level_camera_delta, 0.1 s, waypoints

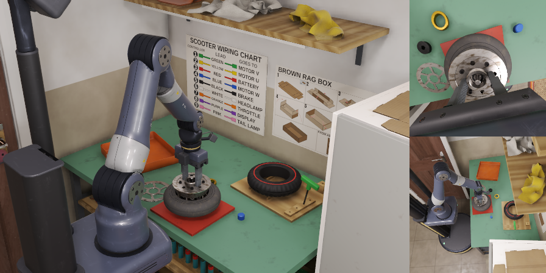R -53 931 1507, 0 100 1, 73 0 -68, 50. Base. Camera 1060, 0 45 89, 100 1 0

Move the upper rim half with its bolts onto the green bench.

R500466500500499500490 B501500500
